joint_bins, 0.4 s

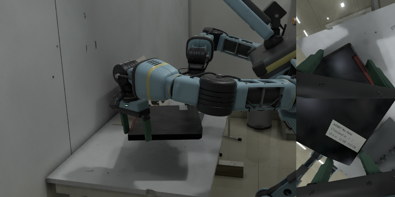R joints 140 24 -97 113 -80 77 -144, 439 -29 149, 6 12 -99, 79 -61 -2, 62. L joints 134 44 -95 76 102 -98 86, 593 316 163, -9 -4 -100, 80 -60 -5, 101. Torso joints 314. Base. Camera 313 1381 609, 21 -94 -28, -98 -21 -4

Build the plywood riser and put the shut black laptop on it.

128 128 128 128 128 128 128 139 128 128 128 128 128 128 128 228 128 126 94 126
